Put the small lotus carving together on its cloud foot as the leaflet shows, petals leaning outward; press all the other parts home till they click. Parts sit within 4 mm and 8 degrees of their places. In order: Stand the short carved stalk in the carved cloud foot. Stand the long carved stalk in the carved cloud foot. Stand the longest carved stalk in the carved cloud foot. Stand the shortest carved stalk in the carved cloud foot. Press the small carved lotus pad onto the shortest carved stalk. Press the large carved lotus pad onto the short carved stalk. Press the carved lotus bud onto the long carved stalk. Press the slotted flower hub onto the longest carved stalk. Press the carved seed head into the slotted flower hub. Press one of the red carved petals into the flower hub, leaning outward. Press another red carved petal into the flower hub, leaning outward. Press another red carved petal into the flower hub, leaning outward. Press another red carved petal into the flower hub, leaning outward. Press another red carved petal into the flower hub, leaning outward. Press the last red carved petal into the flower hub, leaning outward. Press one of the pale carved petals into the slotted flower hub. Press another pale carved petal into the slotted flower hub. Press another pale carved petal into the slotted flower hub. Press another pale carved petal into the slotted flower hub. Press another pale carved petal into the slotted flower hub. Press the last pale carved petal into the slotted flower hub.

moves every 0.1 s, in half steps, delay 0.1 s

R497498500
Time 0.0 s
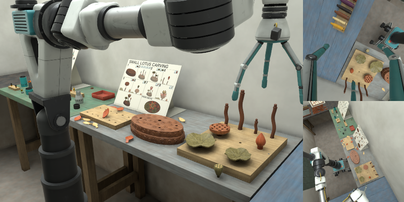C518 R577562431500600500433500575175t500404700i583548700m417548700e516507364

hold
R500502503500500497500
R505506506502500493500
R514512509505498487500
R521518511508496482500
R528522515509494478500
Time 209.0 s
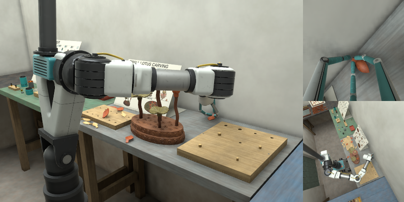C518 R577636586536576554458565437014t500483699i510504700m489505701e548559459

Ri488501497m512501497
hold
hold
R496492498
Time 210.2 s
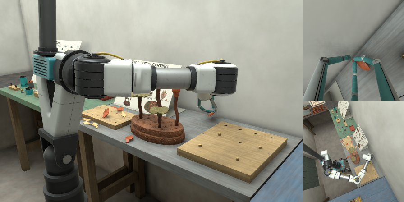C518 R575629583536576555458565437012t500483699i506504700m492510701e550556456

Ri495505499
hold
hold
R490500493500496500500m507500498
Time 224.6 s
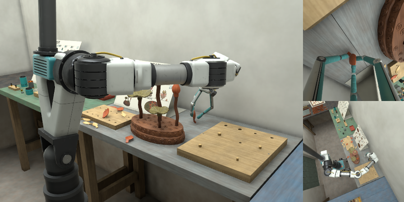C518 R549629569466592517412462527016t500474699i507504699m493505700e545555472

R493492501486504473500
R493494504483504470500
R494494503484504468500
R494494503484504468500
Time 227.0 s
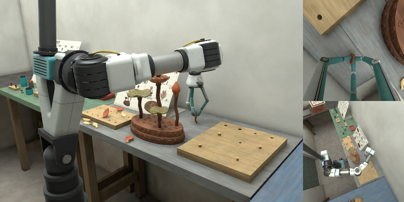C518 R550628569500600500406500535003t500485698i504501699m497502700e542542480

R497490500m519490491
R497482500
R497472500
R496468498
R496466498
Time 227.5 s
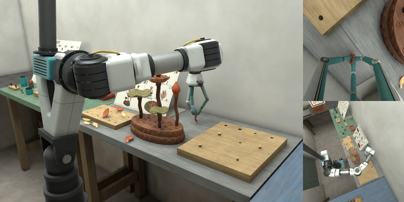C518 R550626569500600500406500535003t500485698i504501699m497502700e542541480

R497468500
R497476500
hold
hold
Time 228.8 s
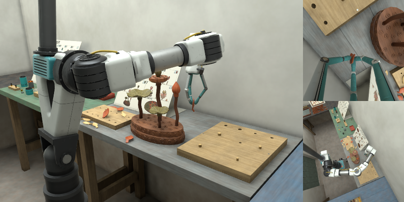C518 R545609566492600498404493528003t500485698i504501699m497502700e542534478

R441360462496466542500
R441360462498466542500
R439360461500466544500e491472508
R439362461501468545500e488462508
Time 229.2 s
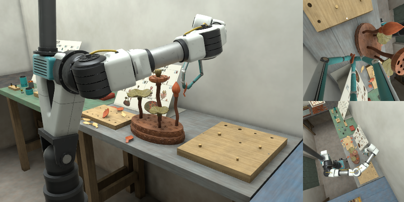C518 R535587560470595492405471510003t500485698i504501699m497502700e542530477

R439366461503468544500e486450505
R442382464504470543500e487460504
R445404467504474540500e490466501
R457444474504480531500e499490499
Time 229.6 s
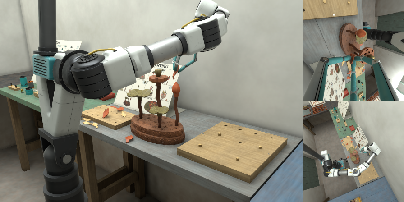C518 R525565553450586487414449493003t500485698i504501699m497502700e540522477

R470478482502486523500e500502494
R482504489e504516496
R490514495e504514502
R496512498500500503500
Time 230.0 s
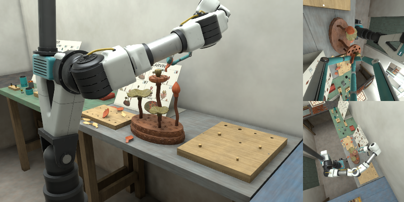C518 R518558549439578483424437484003t500485698i504501699m497502700e540521476

hold
hold
hold
hold
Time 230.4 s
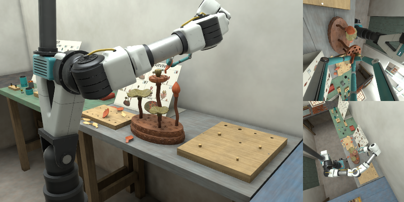C518 R518559549438577483425436484003t500485698i504501699m497502700e540522476

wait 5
R497502500
R501506499
R504510499
R507512499
R501510499
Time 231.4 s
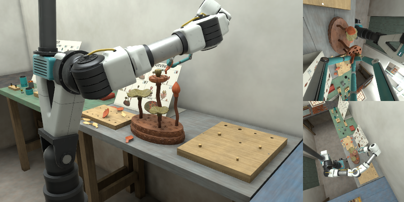C518 R519560549439577483424436484003t500485698i504501699m497502700e541522476

R494508500
R490508501
R490508501
R492510500
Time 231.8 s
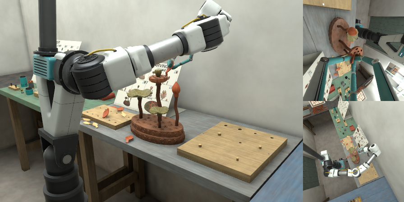C518 R519562549439577483424436484003t500485698i504501699m497502700e541523476

R494510500
R497512500
R497512500
R497510500
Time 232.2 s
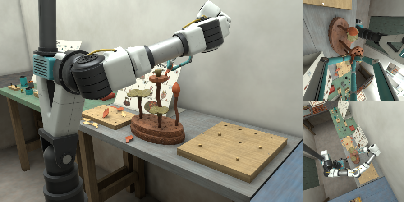C518 R519564549439577483424436484003t500485698i504501699m497502700e541524475

hold
hold
hold
R497498500t500510497i483491493m517490492
Rt500504499i492496497m508496497
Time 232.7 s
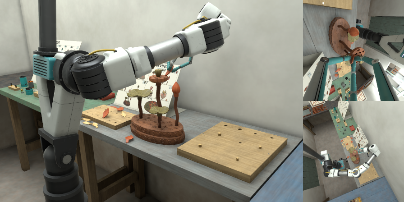C518 R519565549438577483425436484003t500485698i504501699m497502700e542525475

R499496501t500499500i501500500m500501500
Ri501501500m499501500
R499494501t500499500i501501500m499501500
R500492500t500498500i501501500m498501500
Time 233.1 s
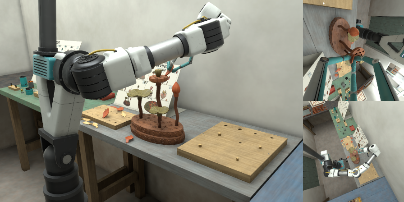C518 R519565549438577483425436484007t500483699i506502700m495503700e542524475

R504486502t500496500i503501500m497501500
R507478502t500492500i510506499m490505499
R511470503t500495500i510506499m489506499e488480517
R514464503t500498501i507505500e481462515
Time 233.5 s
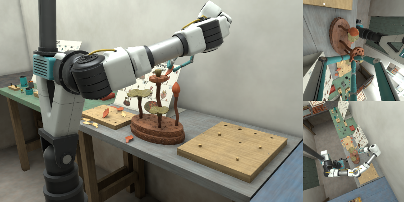C518 R520563549439577483424436484016t500478699i510505700m491505700e541524476

R515464505500500500500t500502501e478454520
R513468505t500503500
R508476503t500504500e482464513
R504484502e485476511
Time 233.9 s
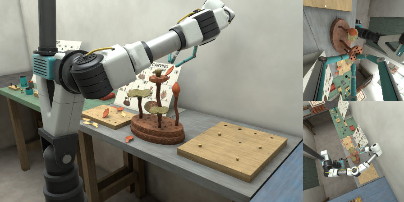C518 R523558550438577483425436484028t500477700i517509700m483510699e538517478

R501490501e488482508
hold
hold
hold
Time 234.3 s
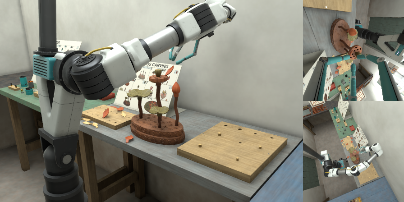C518 R524556551438577483425436484027t500480700i517510700m483510699e536513479

hold
hold
R496492498e497496503
R496482498e493486501
R494468497501500499500e486468505
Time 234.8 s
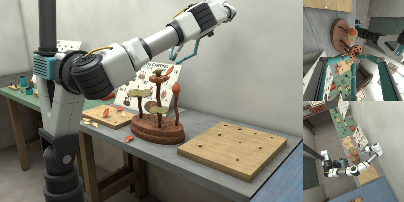C518 R524556550438577483425436484027t500480700i517510700m483510699e536513479

R493456498e479454506
R493446498e471440510
R494438500e465432516
R497438500e464428517
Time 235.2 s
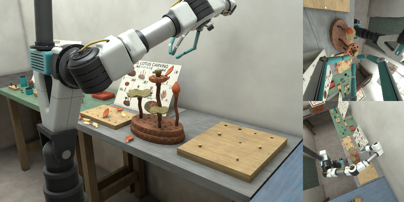C518 R523548550439577483425436484027t500480700i517510700m483510699e533505479

R497440500e462426518
R496440498e464426517
R494442500e468432516
R496440498e474436510
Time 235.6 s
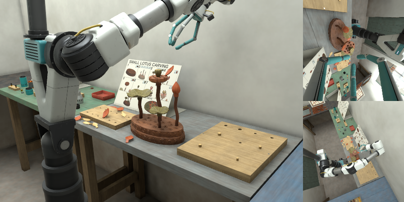C518 R523538550438577483425436484027t500480700i517510700m483510699e527492481

R494436497501500499500e480438505
R492430494503500497500e486436499
R489426494e487436495
R489420494502500496500e489436497
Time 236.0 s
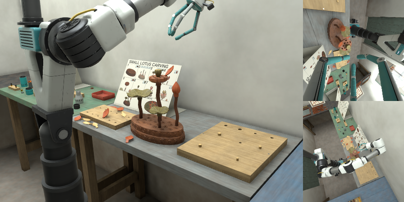C518 R523528550439578484424437483027t500480700i517510700m483510699e523480482

R489422494502500496500e492438497
R490424495e492440497
R492428497e494440497
R493428495501500499500e494442500
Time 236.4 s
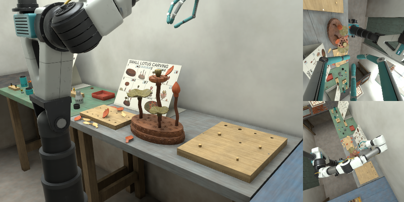C518 R522514549440579485423439483027t500480700i517510700m483510699e520466481

R493428495501500499500e496442498
R492430497e497442497
R493432498501500499500e497442500
R493434498e499444501
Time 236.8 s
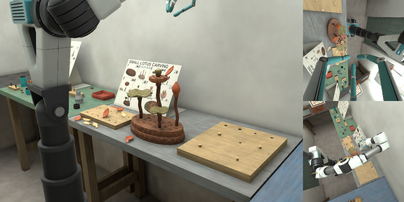C518 R521504548441579486423439482027t500480700i517510700m483510699e520458480

R493434498e499444501
R494440497e500446500
R496448498e501448499
R496462498e503460500
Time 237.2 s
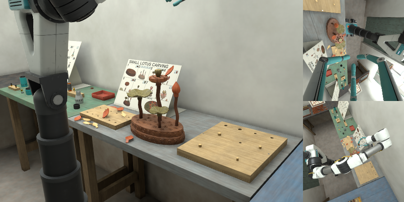C518 R521493548441580486422439482027t500480700i517510700m483510699e519447480

R494474500
hold
hold
hold
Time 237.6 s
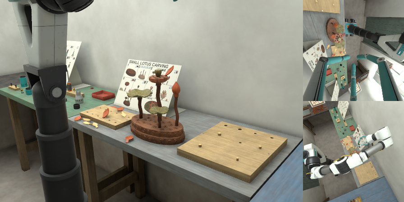C518 R521490548441580486422439482027t500480700i517510700m483510699e519441479

hold
B500502500
B499509500
B498520500
B498532500
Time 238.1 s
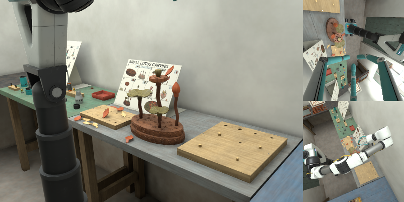C518 R521489548441579486423439482027t500480700i517510700m483510699e518441480

R484498512 B497543500
B496552500
B495558500
B495562500
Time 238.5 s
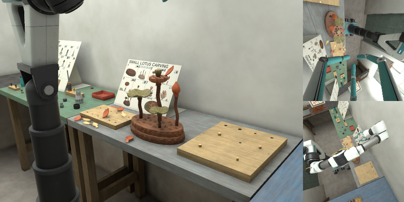C518 R508490561441579486423439482027t500480700i517510700m483510699e505442494

B495564501
B495565501
B494564500
B495562500
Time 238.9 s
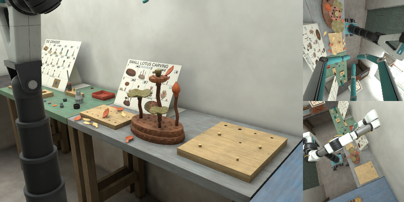C518 R487489581441580486422440482027t500480700i517510700m483510699e485442513

B495557500
B496550500
B496542500
B497532501
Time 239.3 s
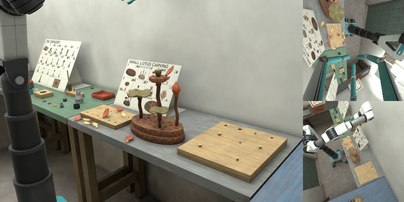C518 R469489599441580486422440482027t500480700i517510700m483510699e468442529

B498521501
B500509500
hold
hold
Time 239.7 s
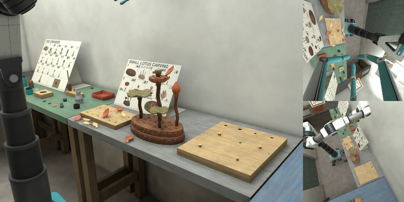C518 R461489606442580485422440482027t500480700i517510700m483510699e461441535

hold
hold
hold
hold
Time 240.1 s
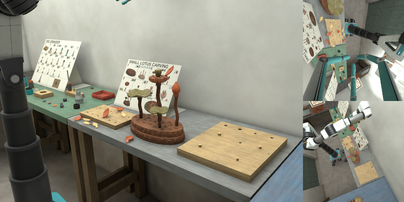C518 R463489604441579486423439482027t500480700i517510700m483510699e461441535

hold
hold
hold
hold
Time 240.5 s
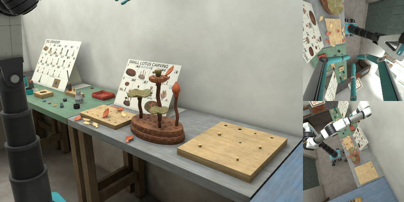C518 R462489605441580486422439482027t500480700i517510700m483510699e460442536

R493496498t500499500i501501500m499501500
R492498497
R489512497501496499500
R485536495501492499500e515516486
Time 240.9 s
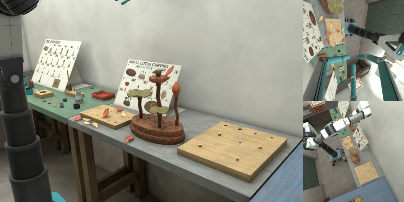C518 R462489605441580486422439482029t500479700i518510700m482511699e461441535

R479576492502488496500e532532479
R474612489503486494500e548552469
R469636487503484494500e552566468
R467646487505482493500e545566475
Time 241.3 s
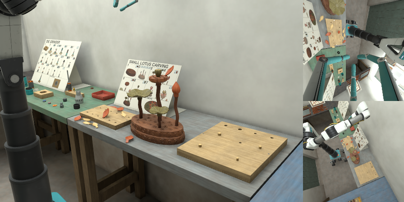C518 R460499603443581483423441477029t500479700i518510700m482511699e464444532

R465650486505482493500e539566483
R464652487505482493500e534572490
R465652486503482494500e528572498
R467652487504482496500e522570504
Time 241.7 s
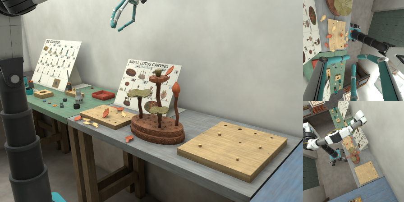C518 R455524601448583479424444468029t500479700i518510700m482511699e471455529

R467652487504482496500e521580505
R465654486504480496500e517584509
R465654486502480496500
R467654487502480496500
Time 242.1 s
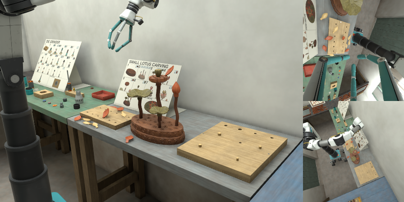C518 R451549599452584475426446459029t500479700i518510700m482511699e475467529

R465654486502482496500
R465654486503482494500
R465652486503482494500e493594522
R467652487502480496500e486602523
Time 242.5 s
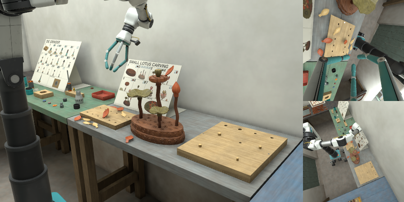C518 R446575596456585471430448451029t500479700i518510700m482511699e475480534

R467654487502480496500e479598530
R468652486502482496500e475594529
R469642487502484496500e470586530
R474626489500486497500
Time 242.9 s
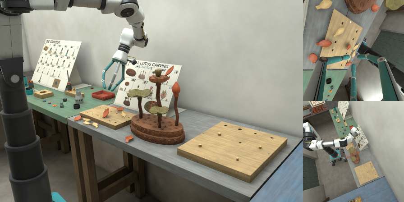C518 R441600594461586467435449443029t500479700i518510700m482511699e472496538

R480594494501490499500
R487564495501492499500
R493534495
hold
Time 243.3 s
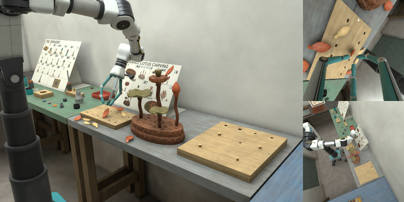C518 R438618592464586464439449439029t500479700i518510700m482511699e467507542

R497504500
hold
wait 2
R496506496
R493514490500498500500
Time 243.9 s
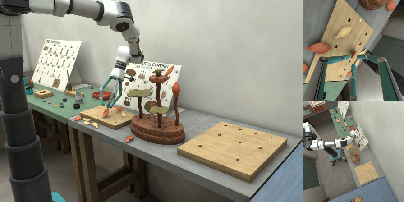C518 R438620592465587464439450438029t500479700i518510700m482511699e467508542

R490530480500496500500
R485538475
R484540477500496500500
R485532484
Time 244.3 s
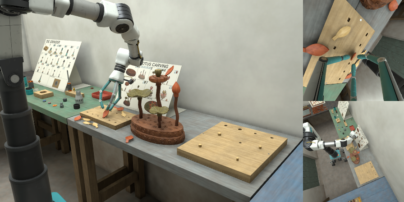C518 R437624589465587464440450437029t500479700i518510700m482511699e467510542

R489520491
hold
hold
hold
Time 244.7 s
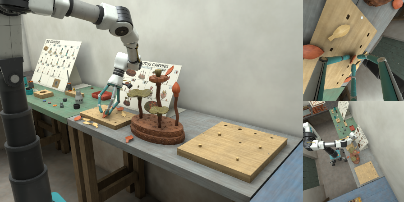C518 R436628587466586463441450437029t500479700i518510700m482511699e466513541

hold
Rt500505500i495497500m504498500
hold
Rt500505500i495497500m504498500
Rt500505500i495497500m504497500
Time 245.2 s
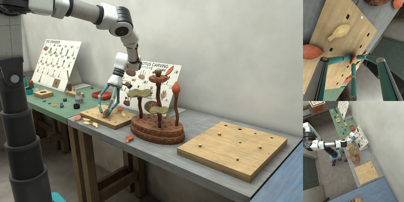C518 R435628587466587463441450437020t500484700i514508700m485509699e466513541

Rt500505500i495497500m504497500
Rt500505500i495497500m504497500
Rt500500499i495496499m504497500
Ri494496499m505497500
